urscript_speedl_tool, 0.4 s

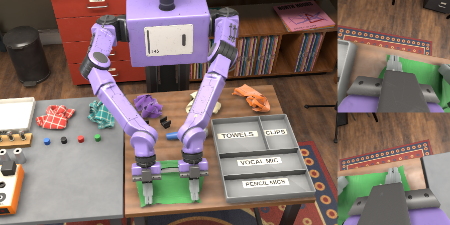R -95 1158 708, 4 80 -59, -100 -1 -8, 2. L 60 1158 720, 4 81 -59, -100 -1 -8, 1. Base. Camera 1177, -2 72 69, 100 2 0

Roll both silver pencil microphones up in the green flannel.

speedl(in_tool([0.006, 0.000, -0.021, 0.00, 0.00, 0.00]), a=5) # right
rq_move(247) # right
speedl(in_tool([0.006, -0.001, -0.021, 0.00, 0.00, 0.00]), a=5) # left
rq_move(255) # left
set_base([0.000, 0.000, 0.000])
